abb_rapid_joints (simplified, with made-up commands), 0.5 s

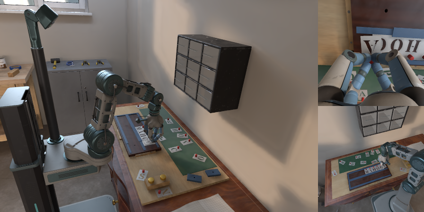R joints 53 -70 8 116 0 56 -31, 473 -35 77, 0 0 -100, 67 74 0, 7, tips 0 -12 157, 13 0 157, 0 14 157, -13 0 157. Torso joints 510. Base. Camera 91 -989 775, 36 83 -43, 93 -37 4
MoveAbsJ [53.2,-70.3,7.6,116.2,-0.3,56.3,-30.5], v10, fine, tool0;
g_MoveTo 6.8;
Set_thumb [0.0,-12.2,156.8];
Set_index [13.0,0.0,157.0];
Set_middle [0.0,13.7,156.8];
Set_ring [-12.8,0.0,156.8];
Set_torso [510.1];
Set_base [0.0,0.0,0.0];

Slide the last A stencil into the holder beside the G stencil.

MoveAbsJ [54.5,-68.4,9.5,116.9,0.4,53.7,-30.7], v60, fine, tool0;
g_MoveTo 0.0;
Set_thumb [0.0,-5.3,153.2];
Set_index [2.4,0.0,151.2];
Set_middle [0.0,3.2,151.1];
Set_ring [-2.3,0.0,151.1];
